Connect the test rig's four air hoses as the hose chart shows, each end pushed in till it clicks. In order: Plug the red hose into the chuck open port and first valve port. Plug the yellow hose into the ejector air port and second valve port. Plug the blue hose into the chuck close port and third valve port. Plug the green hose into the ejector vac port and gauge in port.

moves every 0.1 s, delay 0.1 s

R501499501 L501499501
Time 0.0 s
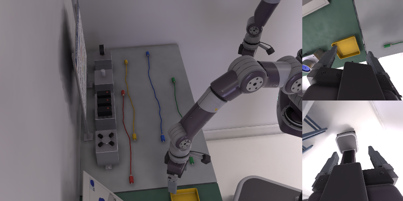C544 R607779589500600500539500592094e635658582 L523785445500600500540500592094e570679464

B502499502
R501500500 B508495507
B517490515
B526485523
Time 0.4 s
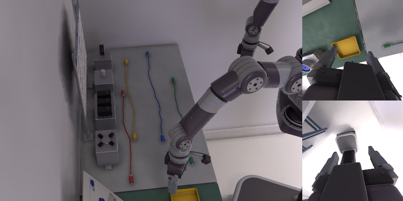C544 R605778589500600500537500593094e634658583 L523785445500600500538500592094e570680464

L499499503 B534481529
B541477535
R499500502 B547474541
B553472546
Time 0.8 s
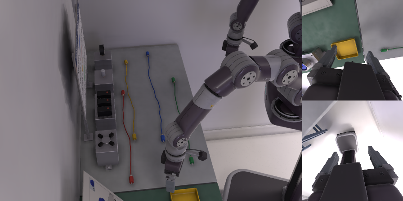C544 R587779598500600500529500596094e619658593 L520785447500600500530500595094e565679469

B557470549
B559469551
B561467553
B560468552
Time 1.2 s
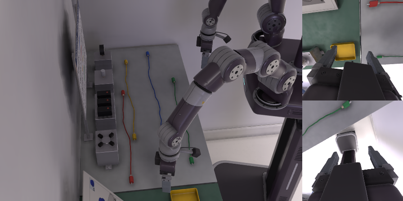C544 R559779607500600500514500599094e592658606 L515785447500600500515500599094e556680476

B560468552
B557469549
B554471546
B548474542
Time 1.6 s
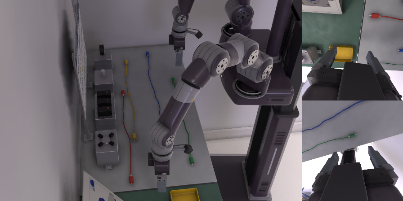C544 R525779612501600500497500600094e554658617 L508785447500600500498500600094e544680483

B542477537
B534481530
B527485523
B518489516
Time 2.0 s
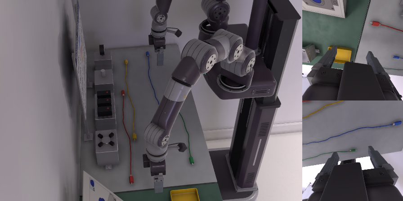C544 R508779613501600500488500599094e538658620 L505785447501600500490500599094e539679485

B510494509
hold
hold
hold
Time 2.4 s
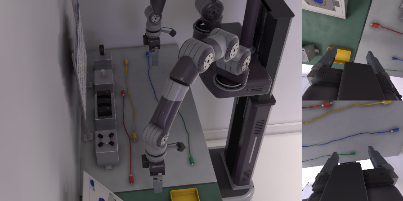C544 R503779612500600500486500599094e532658621 L505785447500600500487500599094e536679486

hold
hold
hold
hold
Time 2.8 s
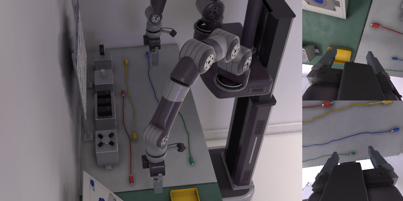C544 R503779612500600500486500599094e531658621 L505786446500600500487500599094e536680486

hold
hold
hold
R500502501 L500501501
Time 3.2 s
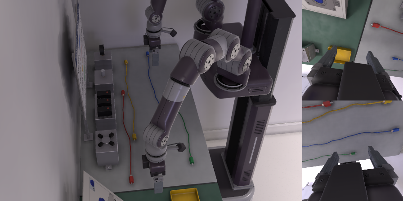C544 R504779612500600500486500599094e532658621 L505785446500600500487500599094e536679486

R501509501e500509500 L500508501e500509500
R501516501e501517500 L501516501e500517500
R502521501e500521500 L502520501e500521500
R501520501e499521500 L501519501e500520500
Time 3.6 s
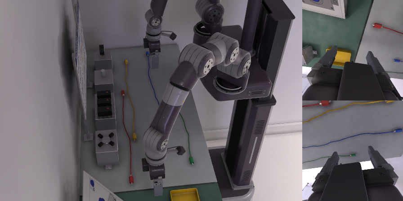C544 R503784612500600500486500599094e531662620 L505791446500600500487500599094e536684486

R501516502e502518501 L501516501e500518501
R501508502e502510501 L500508501e501511501
R501502501 L501500501
hold
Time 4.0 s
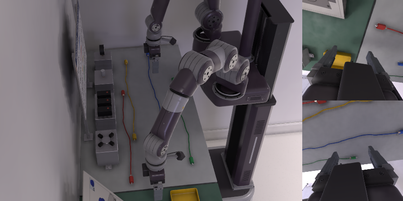C544 R504790612500600500486500599094e532669621 L505796446500600500487500599094e536691486

hold
hold
R492501496501512502460 L494499506500489501460
R483502490502523504460 L489499511499477502460
R479503488502527504460 L487499512499472503460
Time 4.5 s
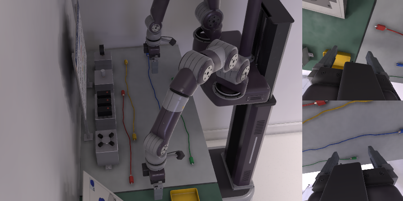C544 R502790611499600501493499600079e531669620 L504796447500600500481500598076e536690486

R479503488502528504476 L486498512499473503476
R480503488501528504500 L487498512498473503500
R481503488501528504500 L487498512498472502500
R481503488500528504500 L487498512499472502500
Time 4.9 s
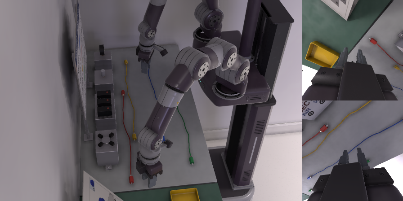C544 R492792605495600506539496592030e526674614 L497796452496600496439501579030e532689491

R480503488499529504500 L487498511498473502500
R480504488498528503500 L487499512498473502500
R480504487498528503500 L487499512498472502500
R479506487499528504500 L487501512497472502500
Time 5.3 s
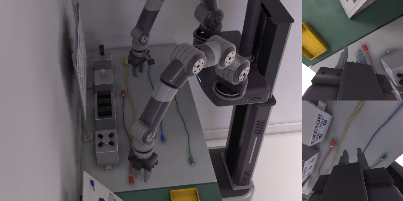C544 R484793600494599508570499572030e522678611 L492796456496600492415501552030e530689494

R478508487500528504500 L486503513497473501500
R477510485500528504500 L486506514498473501500
R477512485501527504500 L486508513498473501500
R481511488501521503500 L488507511498478500500
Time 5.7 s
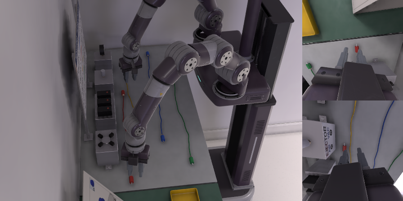C544 R474797593493599511593503536030e516685606 L485798462499599487401501514030e525691499

R487508492501514502500 L492504509498485500500
R494503497500508502500 L497502506499492500500
R498500500
hold
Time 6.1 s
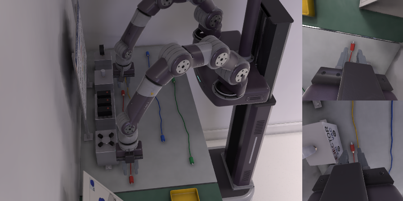C544 R468801589493599515599505513030e512691602 L481801465503599485401501489030e521694501

R501499501500500500500
hold
hold
hold
